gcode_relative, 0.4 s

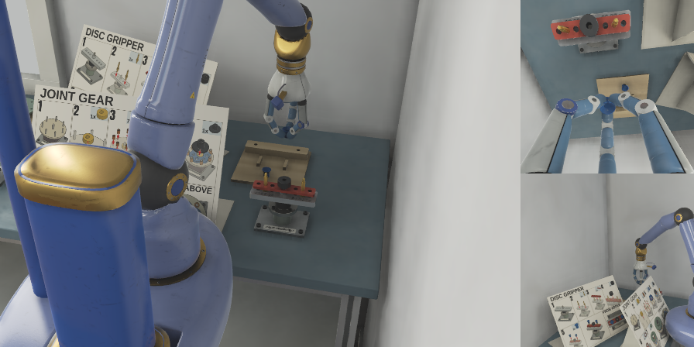R 449 -154 169, 1 1 -100, 59 81 1, 7, tips 0 -11 145, 9 6 146, -11 7 146. Base. Camera -718 -334 860, 81 16 -56, 21 -98 2

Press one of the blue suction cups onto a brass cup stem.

G91 G1 X-75.2 Y-39.8 Z-2.2 A0.2 B-0.1 C4.4 S7.1
